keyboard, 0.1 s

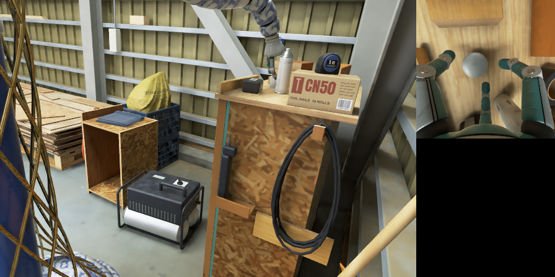R 336 114 1253, 39 91 17, 42 -1 -91, 77, tips 0 -67 147, 31 18 146, -31 18 147. Camera 1201, 3 34 94, 100 -8 0

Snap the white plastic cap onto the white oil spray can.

> a1 f6 w1 x1
